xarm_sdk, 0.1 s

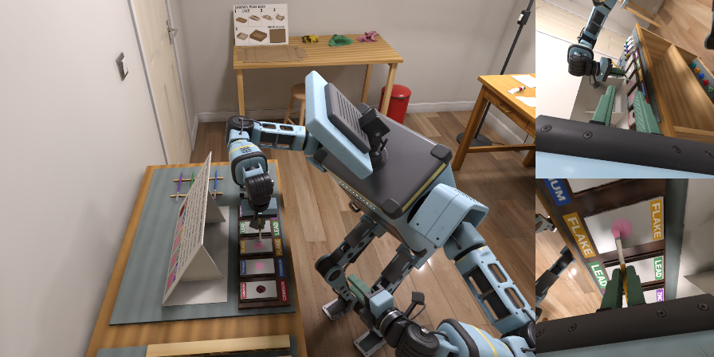R 453 -162 89, -9 -16 -98, 87 -49 0, 8. L 416 231 192, -13 -97 -21, -12 22 -97, 28. Base. Camera 888 565 972, -42 -65 -63, -83 55 -1
right.set_servo_cartesian([453.5, -162.1, 88.7, 179.9, 10.7, 60.6])
right.set_gripper_position(63)
left.set_servo_cartesian([416.3, 230.9, 191.9, -102.1, -8.4, 174.0])
left.set_gripper_position(217)
base.move(0.0, 0.0, 0.0)

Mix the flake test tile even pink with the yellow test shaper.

right.set_servo_cartesian([468.8, -153.7, 88.7, 179.9, 10.7, 60.6])
right.set_gripper_position(52)
left.set_servo_cartesian([416.2, 230.8, 192.0, -102.1, -8.4, 174.0])
